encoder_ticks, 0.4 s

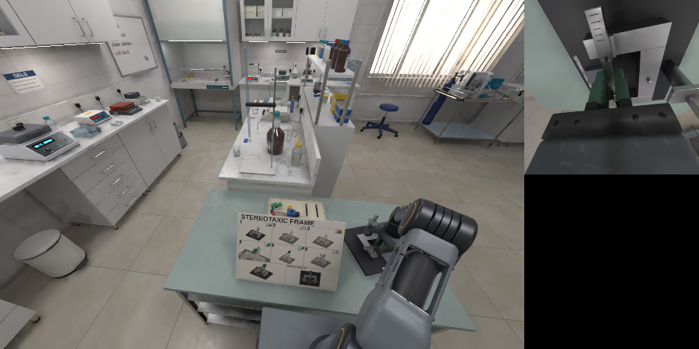R joints 34 55 83 0 42 37, 497 -300 94, 1 -1 -100, 95 31 0, 13. Torso joints 592. Base. Camera 25 177 830, 77 10 -63, 13 -99 0
2440,2671,2993,2047,2523,2474,13,592,0,0,2048

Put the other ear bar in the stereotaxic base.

2443,2680,2991,2048,2516,2470,0,592,0,0,2048
